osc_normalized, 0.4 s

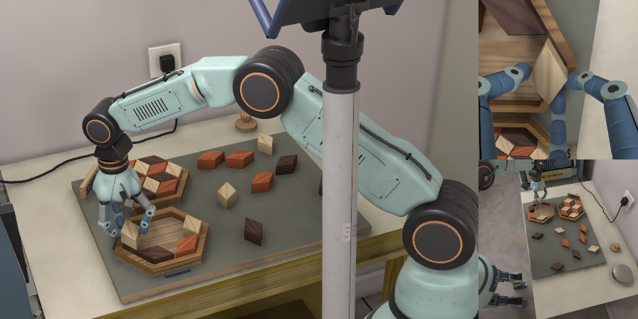R 376 486 87, -2 -3 -100, 41 91 -3, 33, tips 0 -41 147, 14 8 145, -14 8 145. Base. Camera -928 630 1111, 80 -24 -55, -30 -96 -1

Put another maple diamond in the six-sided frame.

[0.001, -0.002, -0.119, 0.000, 0.000, 0.000, 0.75, 0.000, 0.000, 0.000, 0.000, 0.000, 0.000, 0.000, 0.000, 0.000, 0.000, 0.000, 0.000]
